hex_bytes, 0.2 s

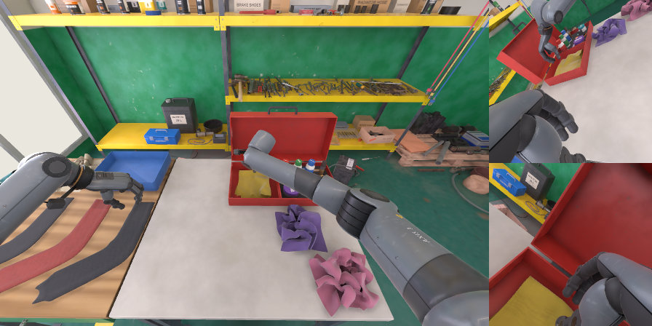R 45 563 600, 0 100 -5, 1 5 100, 26, tips 17 25 123, 25 68 124, 6 68 124, -13 40 67. L -373 488 352, -1 100 0, -83 -1 -56, 28, tips 17 -24 123, 26 -69 124, 6 -69 124, -13 -40 66. Base. Head 0 42. Camera 1463, 0 67 74, 100 0 0

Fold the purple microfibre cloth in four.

7FF77D70F7C6800803BB1800800800800800800800800800800800800800800800800800800B55800800800800800800800800800800800800800800800800800
